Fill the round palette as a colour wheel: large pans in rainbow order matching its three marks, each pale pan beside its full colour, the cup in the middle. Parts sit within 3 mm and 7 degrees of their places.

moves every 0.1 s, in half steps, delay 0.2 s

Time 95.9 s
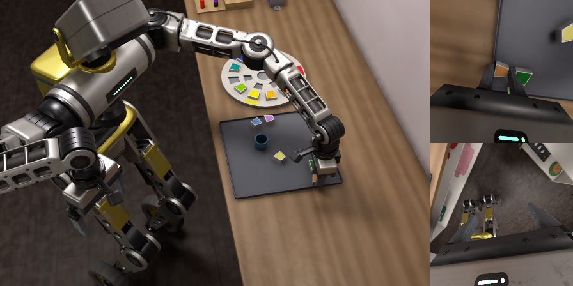C552 R434726381500600500448500414110e365682364 L566792445500600500491500600031e523718500

hold
hold
L500500500500500500496
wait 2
L500478500
L501458504
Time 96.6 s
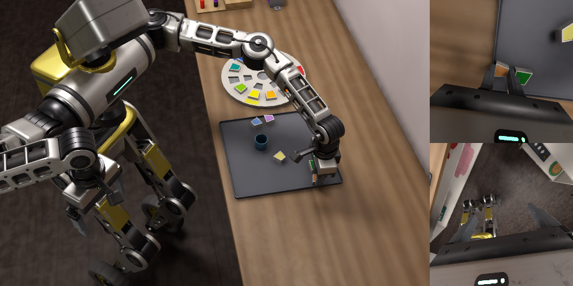C552 R434726381500600500448500414110e365682364 L566792445500600500491500600026e523718500

L497454520500498500500
L491460539500494500500
L485472566500488500500
L478482591500484503500
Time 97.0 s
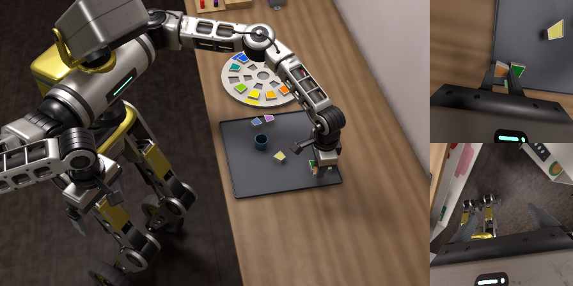C552 R434726381500600500448500414110e365682364 L565783450501600500489500599026e525712508

L476492608500480503500e498472614
L473498617501478502500
L470500620501480502500
L471500621500480500500
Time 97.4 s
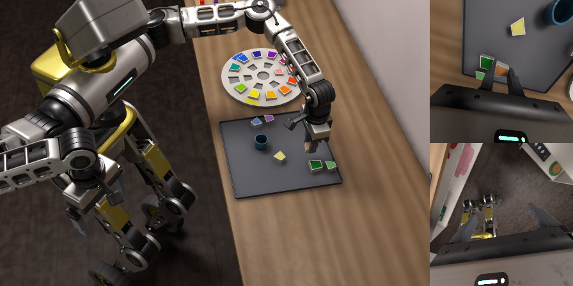C552 R434726381500600500448500414110e365682364 L560780473500600500474500597026e524706533

L471500621500478500500
L471500621501478502500
L471500621501480502500
L471500621501480502500
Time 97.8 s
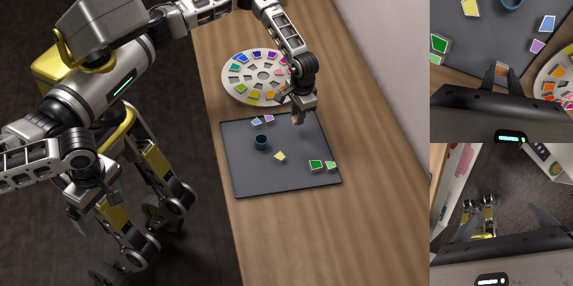C552 R434726381500600500448500414110e365682364 L553780500500600499459501591026e515707558

L471502621501478502500
L471504619501478502500
L474508609500480500500
L477510597500484500500
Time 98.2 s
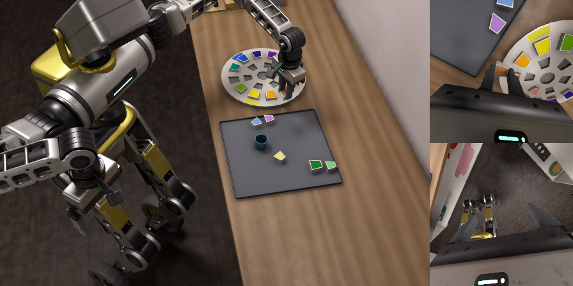C552 R434726381500600500448500414110e365682364 L547781526500600499445500583026e498713578

L483512575503488500500
L487510550503492500500
L495506524500496500500
L500502507500498500500
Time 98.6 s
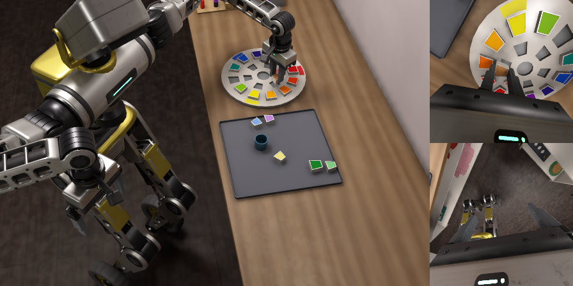C552 R434726381500600500448500414110e365682364 L543783543500600500437500577026e486718586

hold
hold
L499516498
L499532498
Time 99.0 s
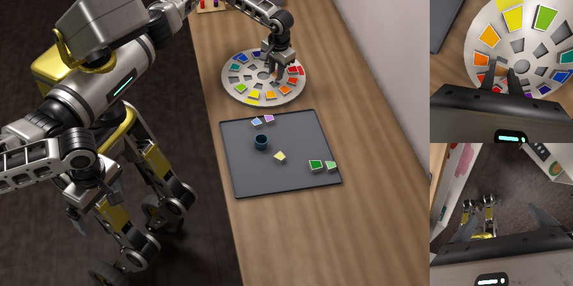C552 R434726381500600500448500414110e365682364 L543783544500600500436500577026e485718587

L499532498
L499524498
L500516500
L500510500500498500510
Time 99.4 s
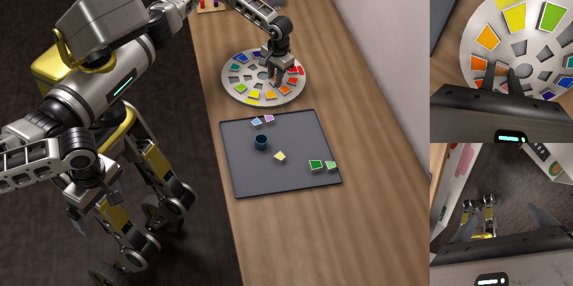C552 R434726381500600500448500414110e365682364 L542790544500600500436500577026e486717586

L500504500500500500508
hold
hold
hold
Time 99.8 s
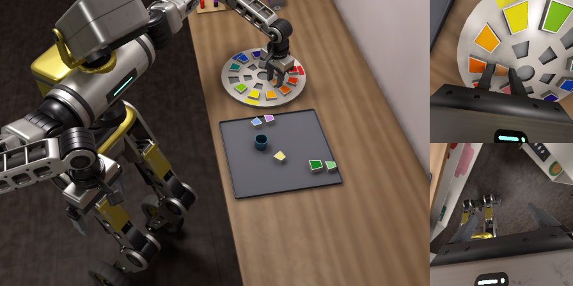C552 R434726381500600500448500414110e365682364 L542791544500600500436500577034e487717586

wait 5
L500484500
L499468496
L499466478
L498472457
L499480428
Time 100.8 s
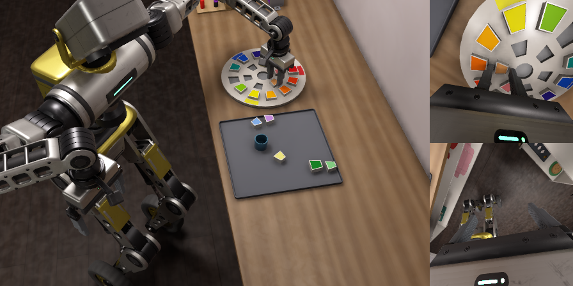C552 R434725381500600500448500414110e365682364 L542786543500600500436500577034e486717586

L500488403500498500500
Re500500500 L497494382e575470444
L497498372500498500500
L499498368500496500500
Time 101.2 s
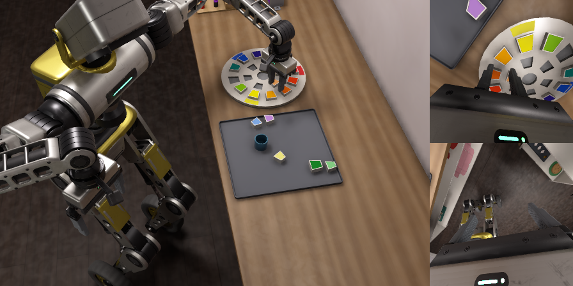C552 R434725381500600500448500414110e365682364 L542783525500600500435500576034e499713578

L497502368
L498500367497498500500
L498502370497498500500e558480387
L496502378
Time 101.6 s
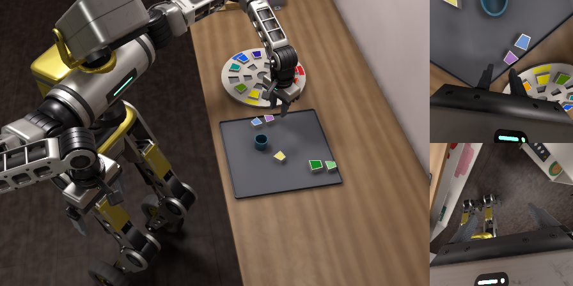C552 R434726381500600500448500414110e365682364 L542782496500600501434499575034e516707556

L497504392500498500500
L498504420
L499504446
L501502474
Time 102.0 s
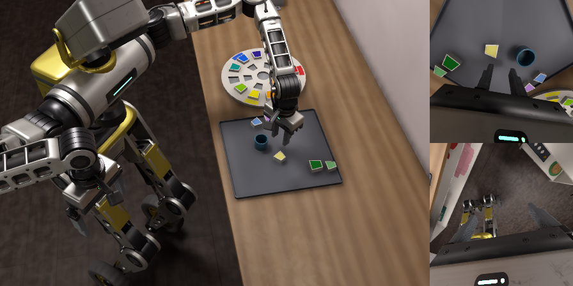C552 R434726381500600500448500414110e365682364 L541783470499600501433499574034e524705535

L500500493
hold
hold
hold
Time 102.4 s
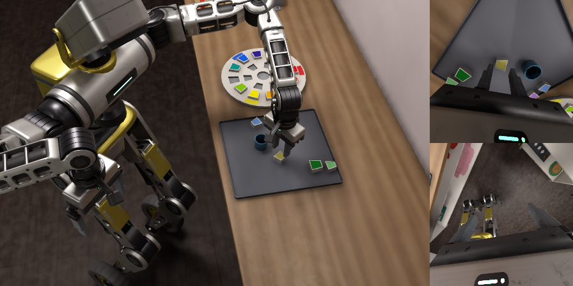C552 R434726381500600500448500414110e365682364 L541784465500600500433500574034e524705532

hold
L500520500
L500536500499500498500
L500538500
L500532500
L500518500
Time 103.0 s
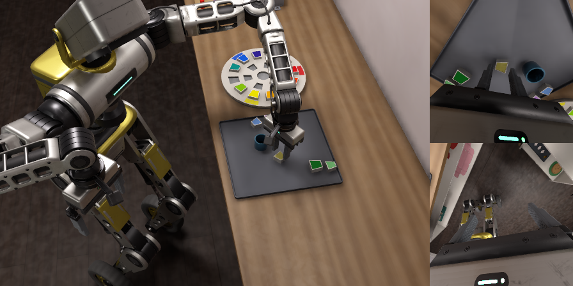C552 R434726381500600500448500414110e365682364 L541789465500600500433500574034e525708531

hold
L500500500
L500500500500500500489
hold
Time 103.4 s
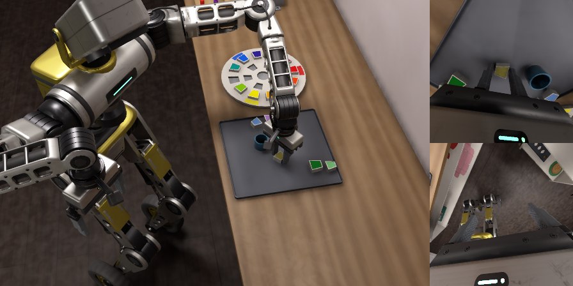C552 R434726381500600500448500414110e365682364 L541792465500600500433501574034e525709530

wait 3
L500500500500500500496
hold
hold
L500478500
L500458500
